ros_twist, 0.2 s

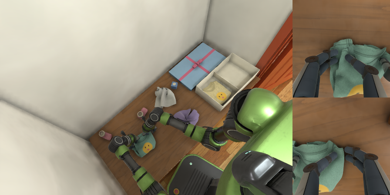R 499 -107 18, 2 7 -100, -38 -92 -7, 19, tips 0 -19 145, 12 17 146, -12 17 146. L 549 22 27, 0 0 -100, -31 -95 0, 17, tips 0 18 146, 12 -16 146, -12 -16 146. Base. Camera 185 80 1257, 35 -29 -89, -83 -54 -15

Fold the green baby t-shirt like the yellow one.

right_twist: {linear: {x: 0.002, y: 0.006, z: 0.001}, angular: {x: 0.00, y: 0.00, z: 0.00}}
right_gripper: {position: 0.014}
right_thumb: {thumb_x: 0.000, thumb_y: 0.018, thumb_z: 0.000}
right_index: {index_x: 0.000, index_y: -0.022, index_z: -0.001}
right_middle: {middle_x: 0.000, middle_y: -0.014, middle_z: 0.000}
left_twist: {linear: {x: 0.000, y: 0.000, z: 0.000}, angular: {x: 0.00, y: 0.00, z: 0.00}}
left_gripper: {position: 0.010}
left_thumb: {thumb_x: 0.000, thumb_y: -0.025, thumb_z: -0.005}
left_index: {index_x: 0.000, index_y: 0.018, index_z: -0.001}
left_middle: {middle_x: 0.000, middle_y: 0.018, middle_z: 0.000}
cmd_vel: {linear: {x: 0.000, y: 0.000}, angular: {z: 0.00}}
